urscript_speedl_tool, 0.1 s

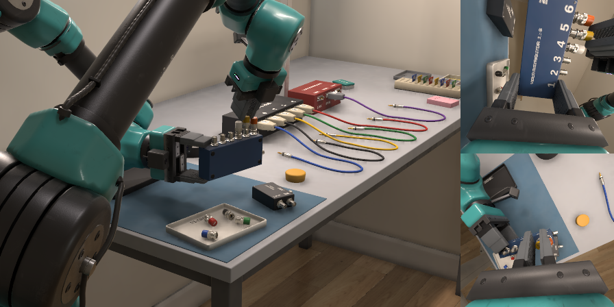R 30 383 1380, -29 87 40, 82 0 58, 12. L -44 467 1320, 90 0 -44, 0 -100 0, 60. Camera 563, 0 33 95, 100 -1 0

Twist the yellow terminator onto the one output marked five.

speedl(in_tool([-0.006, 0.008, 0.014, -0.30, 0.01, 0.53]), a=5) # right
rq_move(255) # right
speedl(in_tool([0.000, 0.000, 0.000, 0.00, 0.00, 0.00]), a=5) # left
rq_move(121) # left
